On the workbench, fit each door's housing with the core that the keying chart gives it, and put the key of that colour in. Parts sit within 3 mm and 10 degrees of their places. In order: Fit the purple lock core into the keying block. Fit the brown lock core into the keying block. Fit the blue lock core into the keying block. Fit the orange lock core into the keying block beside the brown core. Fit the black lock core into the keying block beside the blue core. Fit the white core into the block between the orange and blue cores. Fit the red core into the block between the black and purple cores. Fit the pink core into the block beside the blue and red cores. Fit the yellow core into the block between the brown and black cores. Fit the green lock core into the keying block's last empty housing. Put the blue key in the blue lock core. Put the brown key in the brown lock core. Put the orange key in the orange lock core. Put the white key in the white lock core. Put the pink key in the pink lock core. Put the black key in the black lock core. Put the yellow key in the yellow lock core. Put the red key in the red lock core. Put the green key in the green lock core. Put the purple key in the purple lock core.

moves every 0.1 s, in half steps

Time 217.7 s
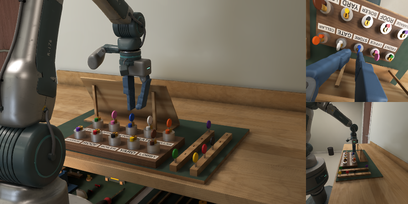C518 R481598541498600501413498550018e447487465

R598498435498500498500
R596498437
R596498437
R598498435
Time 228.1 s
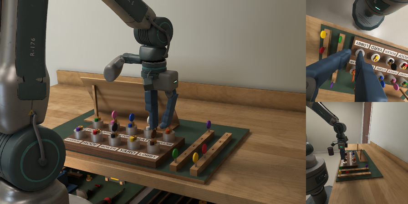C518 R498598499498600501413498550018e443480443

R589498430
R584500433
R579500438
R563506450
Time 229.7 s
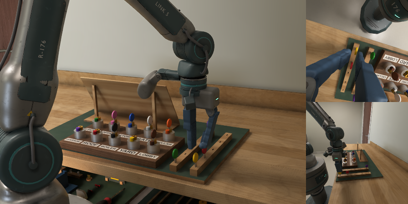C518 R519606483499600500413499550018e455483444

hold
hold
R500510500
R502524498
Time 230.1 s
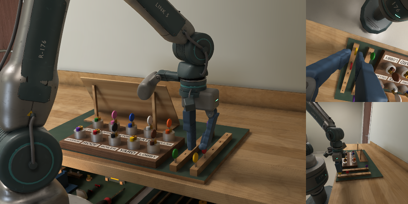C518 R519607483499600500413499550018e456483445

R502532498
R502532498
R500528498
R500524498
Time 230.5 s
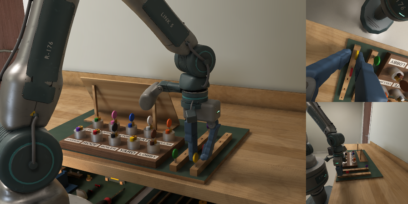C518 R520614482499600500413499550018e460485447

R500512498
hold
hold
R498498500500500500482
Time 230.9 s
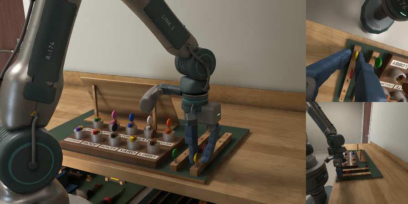C518 R520615482499600500413499550018e461485448

hold
hold
hold
hold
hold
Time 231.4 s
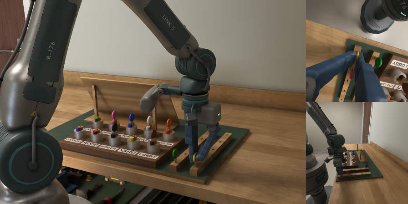C518 R520616482499600500413499550004e461485448

R496480499
R496458499
R491430505
R484414513
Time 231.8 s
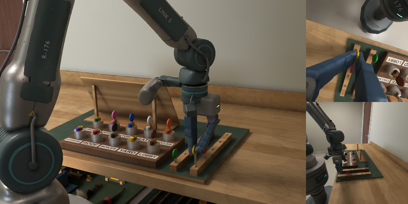C518 R520608483499600500413499550004e456483445

R464414530
R444428545
R429450557
R420470564
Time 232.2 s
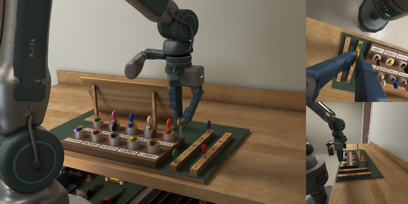C518 R509593491500600499413500550004e445481441

R418488565502500502500
R418498567
R418504567
R418510567504500503500
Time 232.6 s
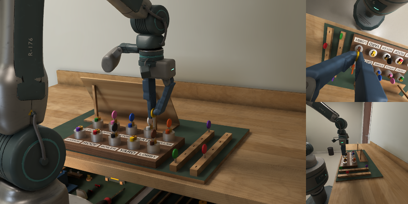C518 R493592505500600499413500550004e440480442

R425524558
R437534548
R460538530
R484532513
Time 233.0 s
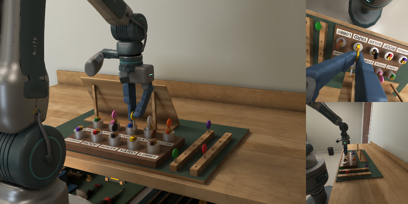C518 R480598516499600500413499550004e441481447

R496518501
hold
hold
hold
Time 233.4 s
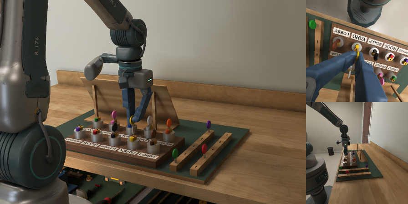C518 R479600516499600501413499550004e441481449

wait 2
R500498498
R501498496
hold
R500498498
hold
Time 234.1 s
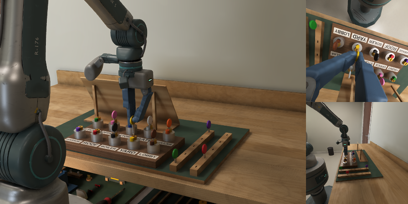C518 R480601516499600501413499550004e441481449

hold
R498502498
R499506496
R498510498
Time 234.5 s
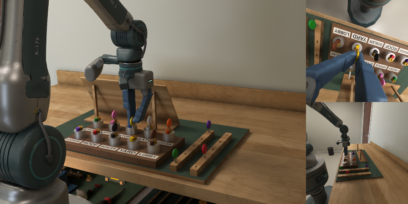C518 R480601516499600501413499550004e442481449

R498510498
R500506498
hold
hold
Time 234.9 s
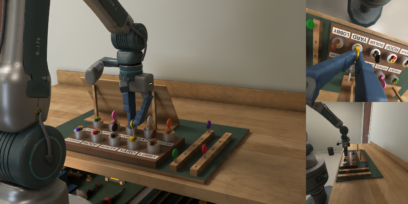C518 R480603516499600501413499550004e442482450

hold
R498510498
R498524498
R498530498
R498526498
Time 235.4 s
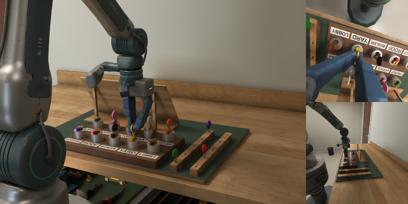C518 R480607516499600500413499550004e444482452

R498516498
hold
hold
R498506498500500502512
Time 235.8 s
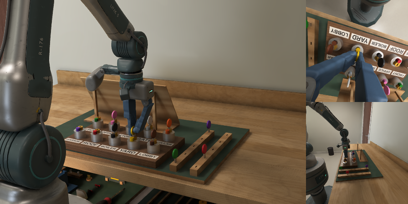C518 R480608516499600501413499550004e444482453

hold
R498506498500500500500
hold
hold
hold
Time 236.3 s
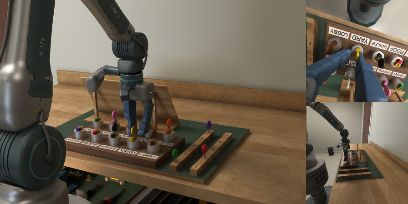C518 R480609516498600500413499550018e444483454

R498498498
R496496499
R496484501
R496466499
R498452498
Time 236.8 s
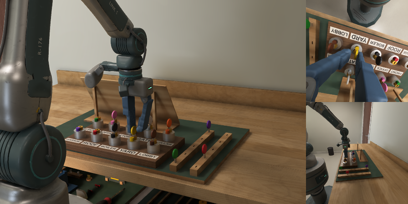C518 R479605516498600500413499550018e443482452

R501448496
R516458491
R540478480
R566492471
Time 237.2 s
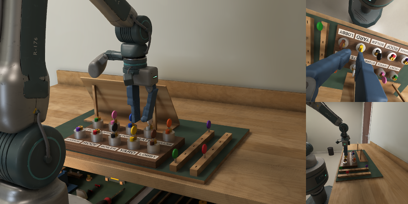C518 R485598514498600501413498550018e442481448

R586498462
R595498455
R599498454498500498500
R599498452
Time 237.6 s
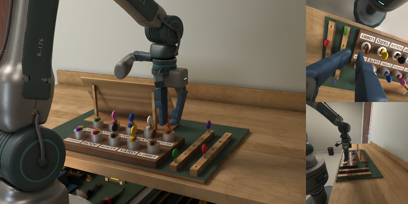C518 R505598505498600500413498550018e448482448

R599498454
R593498457
R579498463499500496500
R560506472
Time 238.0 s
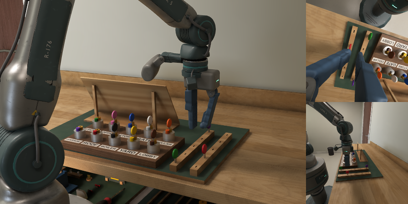C518 R523598497499600500413499550018e457484449

R536520482
R518532491
R505534497
R498526500
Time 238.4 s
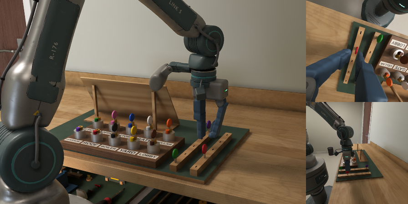C518 R527605495499600500413499550018e462486451

hold
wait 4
R498498500
hold
hold
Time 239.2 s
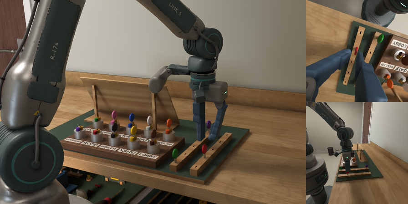C518 R527606495500600500413500550018e463487452

R498510500
R500524500
R500532498
R502532498
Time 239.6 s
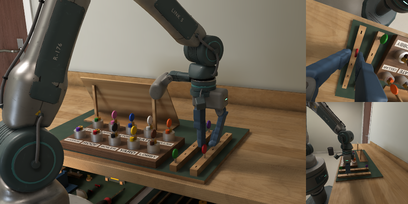C518 R527611495500600500413500550018e465488453

R501528496
R500524498
R498512498
hold
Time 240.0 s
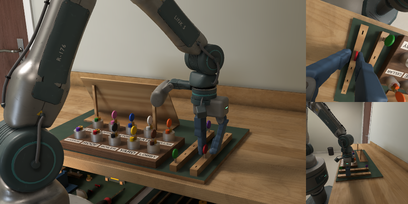C518 R527616495500600500413500550018e468489455

hold
R498498500500500500482
hold
hold
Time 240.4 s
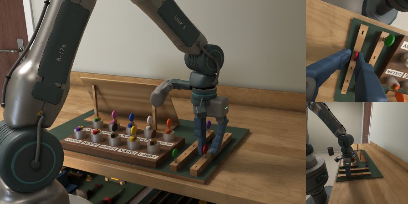C518 R527616495499600500413500550014e468489455

hold
hold
hold
hold
hold
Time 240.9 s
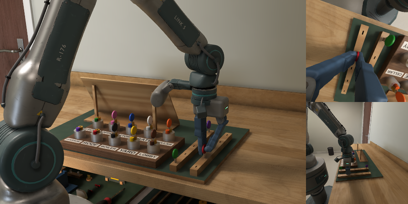C518 R527616495500600500413500550004e468489455

R498474500
R496450501
R481424507
R463412516
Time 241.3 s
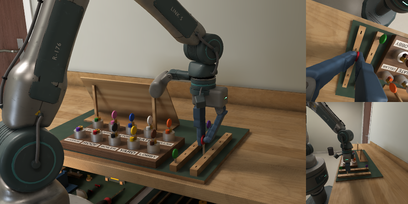C518 R526607496500600500413500550004e463487452

R438420530
R416440541
R401462548
R396474549502500502500
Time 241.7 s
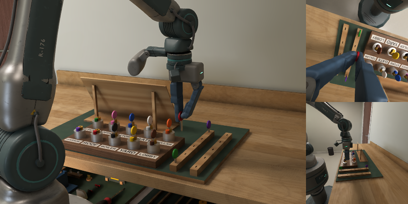C518 R510594503501600499413501550004e449482448

R394484551
R394490551
R394496551
R394498551
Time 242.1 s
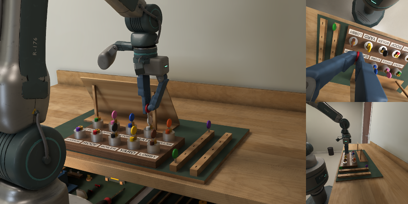C518 R488591514500600500413501550004e441481446

R394500551
R392500551
R392500551503500505500
R396502549
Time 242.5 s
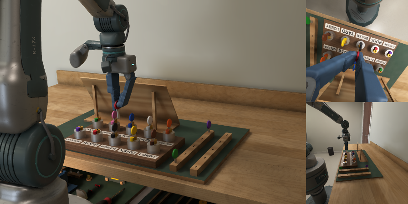C518 R466591525500600500413500550004e437481448

R412518542
R430536533
R459544517
R483538507
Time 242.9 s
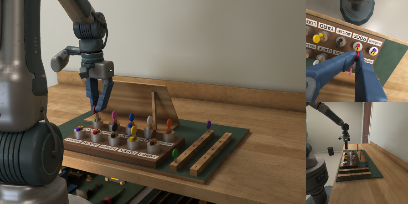C518 R451598532499600500413499550004e435482454

R498522500
hold
hold
hold
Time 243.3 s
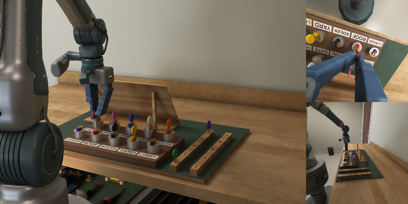C518 R451601533498600501413498550004e436482456

hold
hold
R501498496
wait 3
R501502496
R501506496
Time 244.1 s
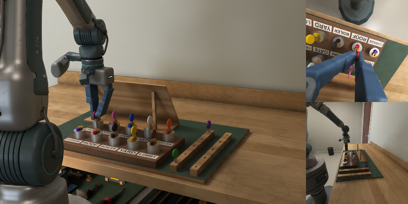C518 R451601532499600501413498550004e436482456

R501508496
R499508496
R499506496
hold
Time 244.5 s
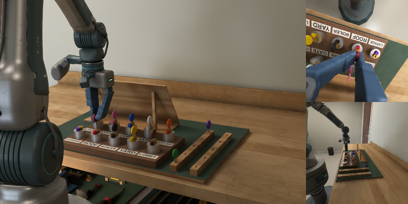C518 R451603532499600501413498550004e436483457

R500498498
hold
R500500498
R500510498
R498522498
R499528496
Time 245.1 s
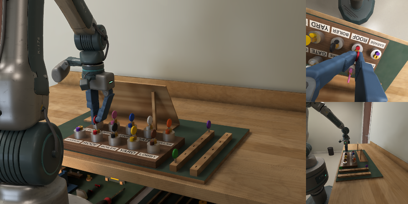C518 R451606532498600501413498550004e436483458

R499526496
R499516496
hold
hold
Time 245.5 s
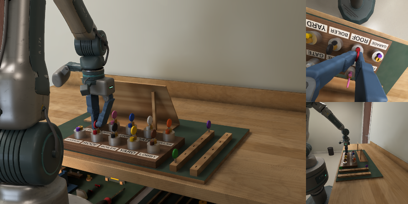C518 R451609532499600501413498550004e437484460

R501504496500500500512
hold
hold
hold
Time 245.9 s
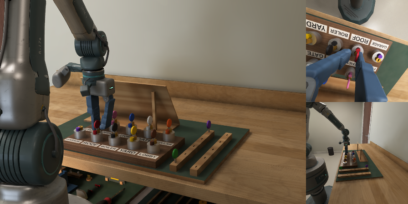C518 R451609532499600501413498550018e437484460

R498498500
R496496499
R496484501
R498464500
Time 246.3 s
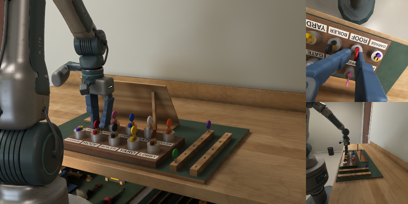C518 R451607533499600501413498550018e437484460

R501450496
R503450494
R517460485
R540478468
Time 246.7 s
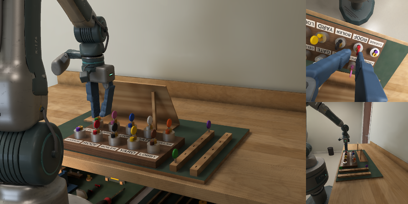C518 R453599531499600501413498550018e436482454

R564492448
R582498437
R589498430498500498500
R591498428
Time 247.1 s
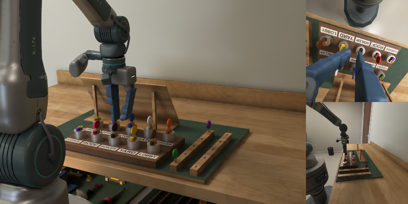C518 R470598518498600501413498550018e438481447

R589498428
R591498428
R591498428
R591498428
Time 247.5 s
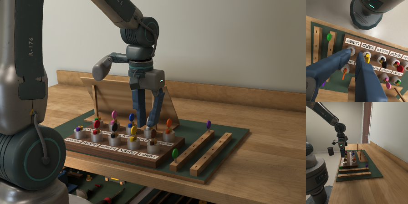C518 R489598503498600501413498550018e440480443

R589498432
R582498437
R566506448496500497500
R543518465
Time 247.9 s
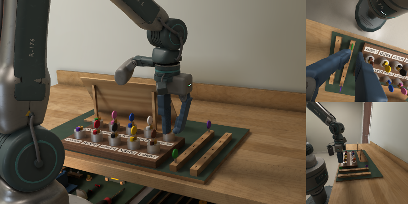C518 R505599491498600500413498550018e445481442

R523528482
R510534491
R500528498
R498512500
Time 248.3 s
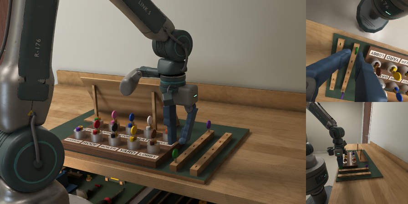C518 R507606490499600500413499550018e449482444

hold
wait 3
R498498500
hold
hold
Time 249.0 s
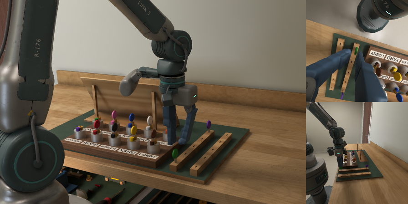C518 R507606490499600500413500550018e449482445

R498512500
R500524498
R500532498
R502532498
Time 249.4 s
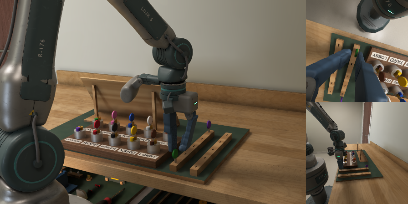C518 R507611490499600499413499550018e452483447

R501530496
R501524496
R498512498
hold
